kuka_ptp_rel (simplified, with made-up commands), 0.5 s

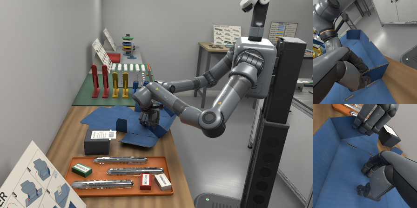R joints 31 24 -50 94 48 -57 -16, 526 36 18, 1 1 -100, 37 93 1, 32, tips 18 26 122, 26 77 124, 6 74 124, -15 75 121. L joints 19 45 -25 107 83 -83 -54, 468 164 75, -9 -1 -100, 5 100 -1, 0, tips 17 -39 123, 24 -53 124, 6 -52 123, -13 -50 121. Torso joints 704. Base. Camera 174 1364 693, 22 -90 -37, -97 -26 5

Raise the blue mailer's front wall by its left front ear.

R: PTP_REL {A1 -0.10, A2 0.08, A3 -0.02, A4 0.33, A5 -0.21, A6 -0.10, A7 0.21}
R: GRIP(35.7)
L: PTP_REL {A1 12.80, A2 -8.05, A3 -4.98, A4 -24.91, A5 6.03, A6 -9.23, A7 -2.00}
SET_base({forward 0.1, left 0.0, turn_left -0.05})
